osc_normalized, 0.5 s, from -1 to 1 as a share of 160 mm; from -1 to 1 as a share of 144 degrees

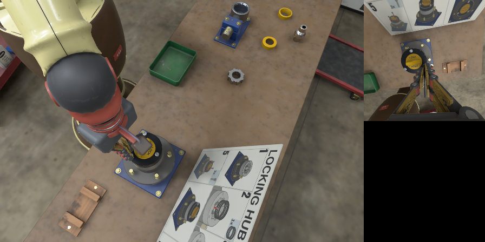R 454 -373 184, 1 -2 -100, -25 -97 1, 4. Camera 629 -487 726, -13 38 -91, 94 35 1

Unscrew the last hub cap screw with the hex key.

[-0.002, -0.023, 0.000, -0.001, 0.003, 0.244, 1.00]
